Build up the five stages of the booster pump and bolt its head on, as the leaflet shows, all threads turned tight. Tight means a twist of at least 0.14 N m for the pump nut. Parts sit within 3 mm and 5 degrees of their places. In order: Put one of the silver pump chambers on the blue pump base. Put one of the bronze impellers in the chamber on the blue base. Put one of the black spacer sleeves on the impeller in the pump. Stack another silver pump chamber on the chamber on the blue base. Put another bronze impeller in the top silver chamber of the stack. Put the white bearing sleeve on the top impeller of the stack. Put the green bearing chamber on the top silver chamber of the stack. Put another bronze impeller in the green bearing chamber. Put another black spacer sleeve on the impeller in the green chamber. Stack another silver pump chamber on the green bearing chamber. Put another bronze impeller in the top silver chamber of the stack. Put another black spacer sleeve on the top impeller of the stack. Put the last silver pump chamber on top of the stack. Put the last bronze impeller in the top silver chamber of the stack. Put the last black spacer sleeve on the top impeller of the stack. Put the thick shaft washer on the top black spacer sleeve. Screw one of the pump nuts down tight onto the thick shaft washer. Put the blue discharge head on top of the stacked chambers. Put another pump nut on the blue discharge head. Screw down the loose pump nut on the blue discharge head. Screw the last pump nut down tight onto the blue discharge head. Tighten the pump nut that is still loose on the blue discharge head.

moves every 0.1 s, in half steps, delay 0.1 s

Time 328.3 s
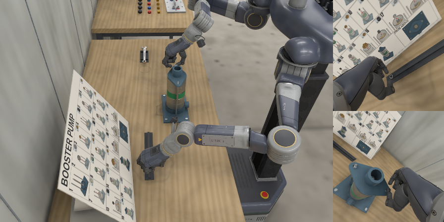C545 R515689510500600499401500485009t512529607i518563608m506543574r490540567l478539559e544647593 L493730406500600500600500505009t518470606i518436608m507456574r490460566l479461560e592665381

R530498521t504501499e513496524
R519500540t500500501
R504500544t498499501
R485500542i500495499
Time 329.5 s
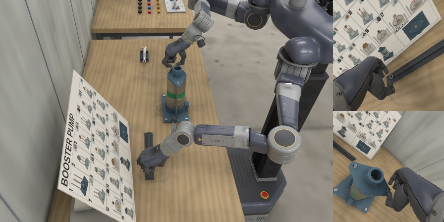C545 R514690511500600500401500485009t509530607i518563608m506543574r490540567l478539559e544647593 L493730406500600500600500505009t518470606i518436608m507456574r490460566l479461560e592665381

R530498521t505501499
R519500540t502500500
R505502546t500499501
R484502545i500495499
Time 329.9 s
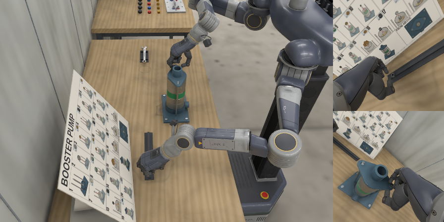C545 R520689511499600499401499483009t519531606i519568609m506544574r490540567l478539559e545647595 L493731403500600500600500506009t518470606i518436608m507456574r490460566l479461560e593665381

R471500529i499492497
R469498496i500496499r500500499
R474500470i500499500
R486502458e477496465
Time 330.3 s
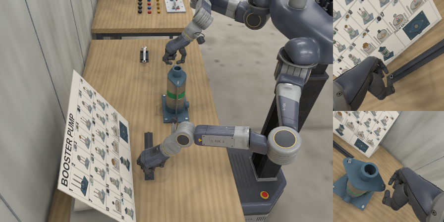C545 R515689516500600500401500485007t518531607i518563607m506543574r490540566l478539559e547648598 L493730406500600500600500505009t518470606i518436608m507456574r490460566l479461560e592665381

R501502461i500501500e479492464
R519498469t505502499
R534498478t508503499
R536498494t508503498
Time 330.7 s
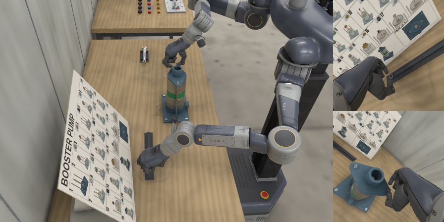C545 R516689510500600499401500485009t513529607i518563608m506543574r490540566l478539559e544647593 L493730406500600500600500505009t518470606i518436608m507456574r490460566l479461560e592665381

R530498521t504501499
R519498540t502500500
R505502546t500499500e524500538
R484502545i499495498
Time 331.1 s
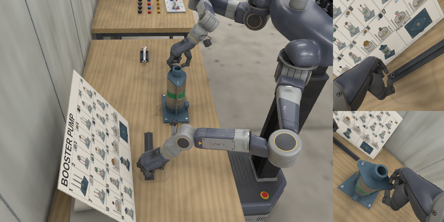C545 R520689511499600499401499483010t519532606i519569609m506544574r490540566l478539559e545647595 L493731403500600500600500506009t518470606i518436608m507456574r490460566l479461560e593665381

R470500528i499491497
R469498496i500496499
R474500470i500499500
R486502458
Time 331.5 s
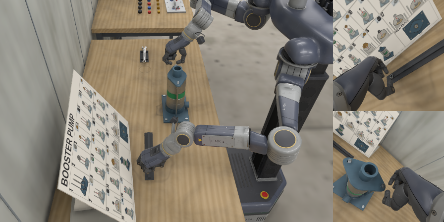C545 R514689515500600500401500485007t518531606i518562607m506543574r490540566l478539559e547647598 L493730406500600500600500505009t518470606i518436608m507456574r490460566l479461560e592665381

R501502461i500501500
R523500469t505501500e485494471
R541498477t510500501e492492488
R548498491t513498501e502494501
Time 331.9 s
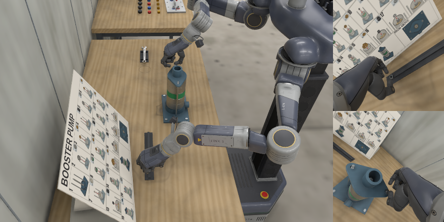C545 R513690512500600501401500486004t507534604i518563608m506543574r490540566l478539559e544647593 L492730406500600500600500505009t518470606i518436608m507456574r490460566l479461560e592665381

R547496504t515495502
R527496523
R507502536t500499501i500495499
R487502534t497500500i501491497
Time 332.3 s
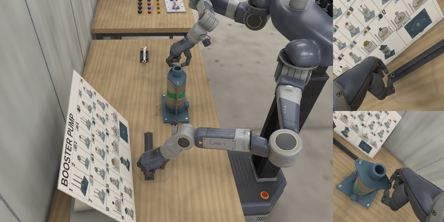C545 R519689513499600500401499485011t521531606i517570610m506544574r490540566l478539559e545647596 L493731403500600500600500506009t518470606i518436608m507456574r490460566l479461560e593665381

R472498518i501490497
R468498492i501496499
R475502473t499500500i500500501
R486502463e478494466
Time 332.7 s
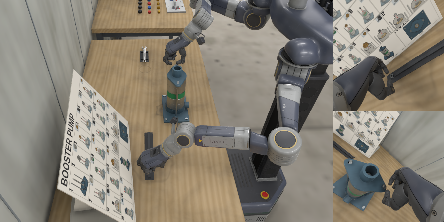C545 R514689515500600500401500485007t518531606i518561607m506543574r490540566l478539559e547648597 L493730405500600500600500505009t518470606i518436608m507456574r490460566l479461560e593665381

R500502462e479494464
R516500470t505502500i500501500e486496474
R530498478t508502499e493498490
R528498493t511501500e502500501
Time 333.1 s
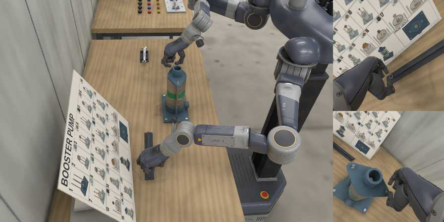C545 R514689512500600500401500486007t507531606i518563608m506543574r490540566l478539559e544647593 L492730406500600500600500505009t518470606i518436608m507456574r490460566l479461560e592665381

R514496509t511501499e509502518
R503498517t506500500e509502518
Rt501499500e504498506
Rt499499501
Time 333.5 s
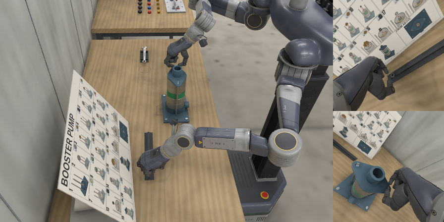C545 R516689511500600500401500485007t520531606i518563608m506544574r490540566l478539559e545647595 L493731404500600500600500506009t518470606i518436608m507456574r490460566l479461560e593665381

hold
R504498502
R518498499t499500500
R528500502
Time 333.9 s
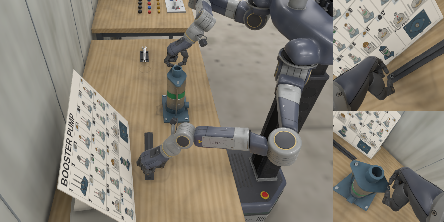C545 R517689512500600500401500485008t518531607i518563608m506544574r490540566l478539559e545646595 L493731405500600500600500506009t518470606i518436608m507456574r490460566l479461560e593665381

R521502516
R511504529i500495498
R492502527
R473498512i500494498
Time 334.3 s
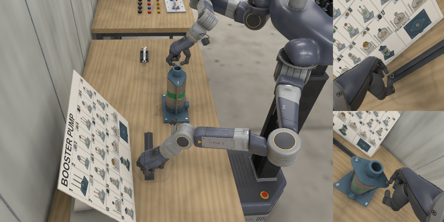C545 R519689516500600500401500485009t517531607i517565608m506543574r490540566l478539559e547647598 L492731405500600500600500505009t518470606i518436608m507456574r490460566l479461560e593665381

R467498491i500498499
R473502472i500499500
R485502465i500501500e479492468
R502500463
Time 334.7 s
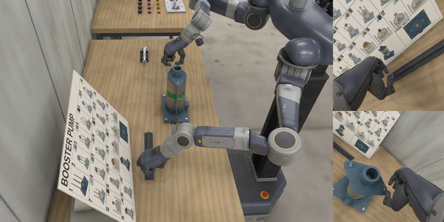C545 R513690513500600501401500485008t514530607i518562608m506543574r490540566l478539559e546648596 L492731405500600500600500505009t518470606i518436608m507456574r490460566l479461560e593665381

R521498468t505502499
R538498476t510501499
R539496492t512501498
R529498518t505501499
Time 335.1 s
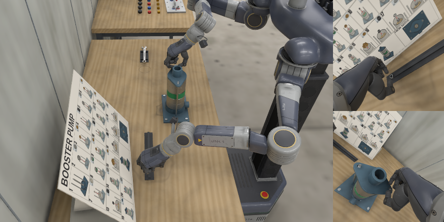C545 R516689510500600499401500485008t515530607i518563608m506543574r490540566l478539559e543647592 L492730406500600500600500505009t518470606i518436608m507456574r490460566l479461560e592665381

R517500539t499500500
R505502546e523502537
R483502547i499496499e520498529
R469502534i499492498
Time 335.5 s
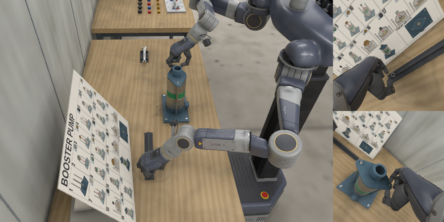C545 R519689513499600501401499484010t518531606i518569609m506544574r490540566l478539559e546647596 L493731403500600500600500506009t518470606i518436608m507456574r490460566l479461560e593665381

R470498499
R476500471i500499500
R486502458
R501502461
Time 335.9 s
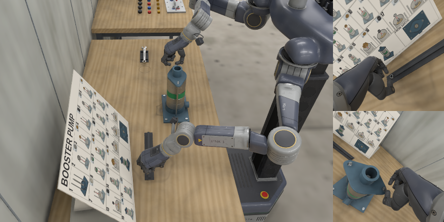C545 R513689514500600501401500485009t514529606i518563608m506543574r490540566l478539559e546648596 L492730405500600500600500505009t518470606i518436608m507456574r490460566l479461560e592665381

R521502470t505502500
R537502477e492492483
R544500490t511500501
R534496511t510501500
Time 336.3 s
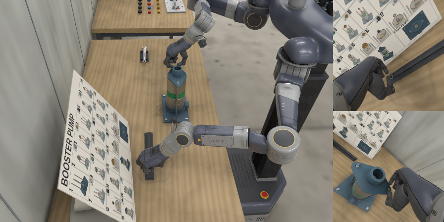C545 R517689510500600499401500485007t513531606i518563608m506543574r490540566l478539559e544647592 L492731406500600500600500505009t518470606i518436608m507456574r490460566l479461560e592665381

R519498535t504500500
R506502545t500499500
R491502538i500493497
R482500516i501492497
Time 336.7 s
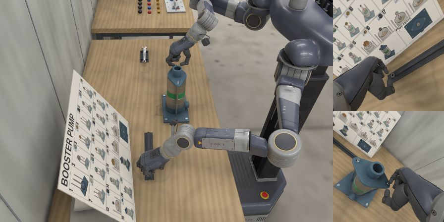C545 R519689514499600500401499485010t519531606i517569610m506544574r490540566l478539559e547647597 L492731404500600500600500506009t518470606i518436608m507456574r490460566l479461560e593665381

R484498488
R494498471i500499500
R501498478i500501501e489490482
hold
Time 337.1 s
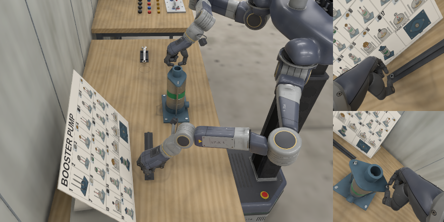C545 R516689512500600500401500485007t518531606i518562607m506543574r490540566l478539559e546648596 L493731405500600500600500506009t518470606i518436608m507456574r490460566l479461560e593665381

hold
hold
hold
hold
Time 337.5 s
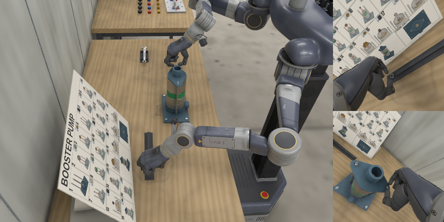C545 R516689512500600500401500485008t517531606i518563608m506543574r490540566l478539559e545647595 L493730405500600500600500505009t518470606i518436608m507456574r490460566l479461560e593665381

hold
hold
hold
L493516501
L486534502t500496500i501504500
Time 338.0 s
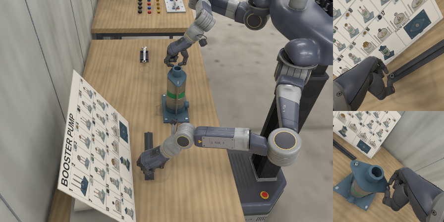C545 R516689512500600500401500485008t517531606i518563608m506543574r490540566l478539559e545647595 L493731405500600500600500506009t518470606i518436608m507456574r490460566l479461560e593665381

L488536503i501505500
L496530500t500496500
L502516501i500505500
Lt500498500i500505500
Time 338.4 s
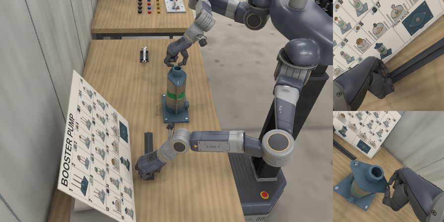C545 R516689512500600500401500485008t517531606i518563608m506543574r490540566l478539559e545647595 L490738405500600500600500506004t518467606i519440608m507456574r490460566l479461560e590670383

Lt500501499i500501499
Lt500498498i500502498m500500497r500500498l500499498
Lt501495497i501504497r500500497l501500497
Lm500500497
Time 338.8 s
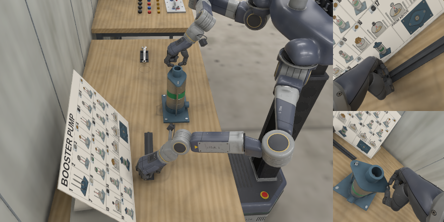C545 R516689512500600500401500485008t517531606i518563608m506543574r490540566l478539559e545647595 L490739405500600500600500505003t518467606i518442607m507456574r490459565l479461559e590670383

R502496501 L501494503t500494498i501506498m500500497r500500497l501499497
R503474503 L504468506m500500497r500500497l501500497e498480495
R501454512 L507440514500498500500m500500497e498464490
R500458544 L517430539500486500500t501494498m500500497r500500497l500500498
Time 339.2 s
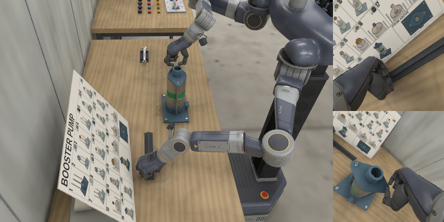C545 R516688512500600500401500485008t517531606i518563608m506543574r490540566l478539559e545646595 L490738405500600500600500506002t518466606i519442607m507456570r490460562l479460556e590668383

R498472576 L526432567500474500500i501506497m500500497l500500498
R499482592 L530436582500468500500
R498488596e568514571 L532440588500468500500m500500497r499499498l500499498e464484512
R497490593e573512567 L532444588500468500500e450480519
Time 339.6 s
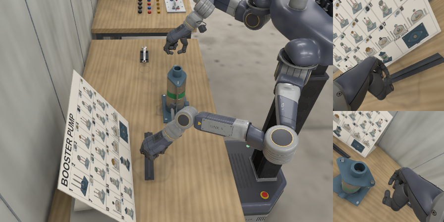C545 R516680526500600500401500485008t517531606i518563608m506543574r490540566l478539559e554646607 L495722417500600500598500522001t518466606i518443608m507456566r491460559l479461553e589663382

R496490591e574516559 L532446588500468500500e436476528
R497490587 L532444588501468498500m500499498r500499499l500499499
R497490582 L533444586499468497500
R498492567 L534446588499468497500
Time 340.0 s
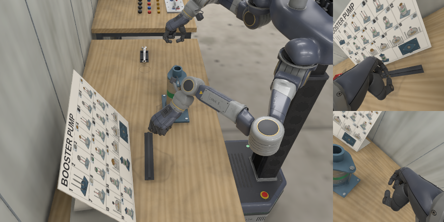C545 R514678546500600500401500485008t517531606i518563608m506543574r490540566l478539559e571649620 L502709436499600500589501545002t518466606i518443608m507456564r490459557l479459552e577658387

R499494546 L534444588501468498500r500499499e415470569
R501496522 L533444586501468498500e420444573
Re504498502 L533444586501468498500e427416583
R503498499 L533446586501466498500e437406590
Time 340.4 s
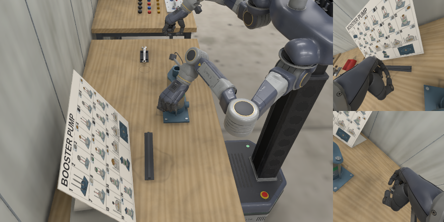C545 R514677557500600500401500485008t517531606i518563608m506543574r490540566l478539559e579652624 L509697455499600500576501565002t518466606i518443608m507455562r490458556l478459551e560651400

L533446586501468498500e450408598
L532446583501470498500e467406599
L531452576500470500500e481416593
L521476554500474500500e491444573
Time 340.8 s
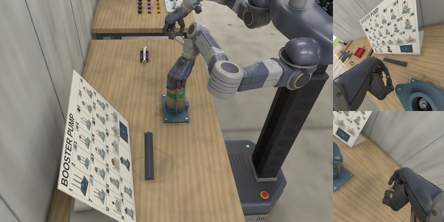C545 R514677557500600500401500485008t517531606i518563608m506543574r490540566l478539559e580652624 L516686474500600500558500582002t518466606i518443608m507455562r490458556l478459551e549630421

L513502530501480498500e496470547
L507508510
hold
L503500499
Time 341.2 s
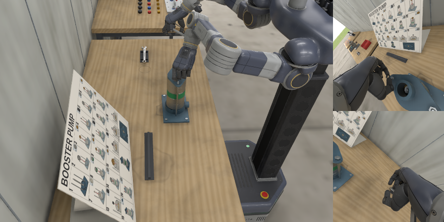C545 R514677557500600500401500485008t517531606i518563608m506543574r490540566l478539559e579652624 L519683482500600500545500589002t518466606i518443608m507455562r490458556l478459551e547622432

hold
hold
hold
L503500495
